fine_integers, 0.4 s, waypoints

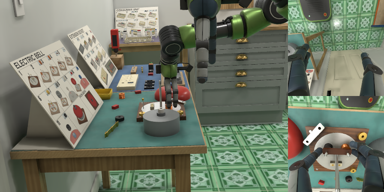R 466 -265 867, 0 2 -100, -13 99 2, 70, tips 0 -43 146, 12 42 146, -12 46 147. L 411 290 1115, 0 0 -100, 17 98 0, 126, tips 0 75 145, 12 -74 147, -12 -74 147. Base. Camera 489 917 1255, 6 -95 -30, -100 -4 -6
46606,-26464,86719,-1998,31349,238,6994,0,-4302,14568,1152,4186,14626,-1151,4617,14666,41055,28999,111457,2739,31287,60,12610,0,7518,14543,1151,-7408,14653,-1152,-7408,14653,0,0,0

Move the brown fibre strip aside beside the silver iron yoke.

46592,-26525,87120,-1995,31351,235,4499,0,-2703,14335,1152,2829,14491,-1151,2794,14452,41059,28973,111464,2740,31286,63,12610,0,7520,14542,1151,-7410,14652,-1151,-7410,14652,-13,3,-3
